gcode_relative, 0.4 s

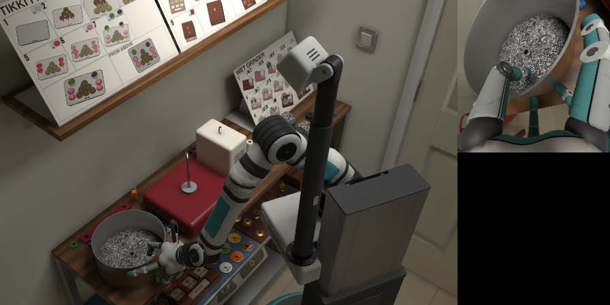R 184 569 918, 61 47 -64, -51 -40 -77, 68, tips 0 -22 146, 100 -33 138, 30 42 147, -30 42 147, -98 -32 139. Base. Camera -821 722 2286, 68 -28 -68, -37 -93 0

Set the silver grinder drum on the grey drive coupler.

G91 G1 X-0.4 Y-0.1 Z0.1 A0.0 B0.0 C0.0 S41.1
M100 (thumb) 0.0 21.8 -11.6
M100 (index) -15.3 5.1 6.7
M100 (middle) -2.9 -4.1 0.1
M100 (ring) 4.9 -7.5 0.4
M100 (little) 15.5 4.5 6.2
